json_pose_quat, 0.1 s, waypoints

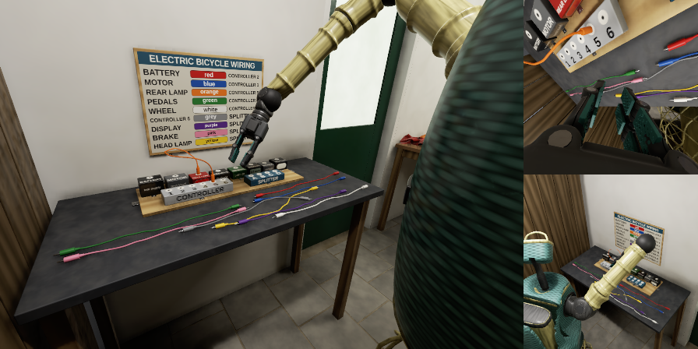R 691 -179 163, 9 58 -81, -90 -31 -32, 30. Base. Camera 194 378 408, 54 -75 -37, -80 -59 3
{"arm": {"position": [0.691, -0.179, 0.163], "rotation": [0.280, -0.798, 0.518, 0.126], "gripper": 0.030}, "base": [0.000, 0.000, 0.000]}

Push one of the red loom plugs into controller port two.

{"arm": {"position": [0.680, -0.207, 0.148], "rotation": [0.335, -0.730, 0.566, 0.183]}, "base": [0.000, 0.000, 0.001]}
